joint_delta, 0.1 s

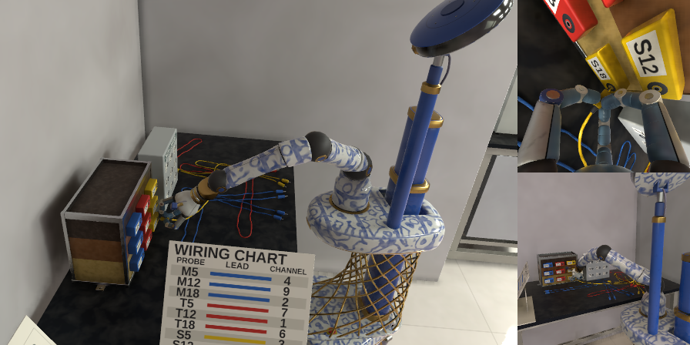R joints -42 55 -42 77 16 16 87, 771 133 54, 72 -16 -68, 13 -92 36, 6, tips 0 -14 132, 4 3 126, -11 8 132. Torso joints 468. Base. Camera 710 1411 990, -17 -85 -50, -99 15 7

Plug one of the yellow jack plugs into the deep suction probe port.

R483509481515503463514494t500509494i499500502m512491490 B500500500
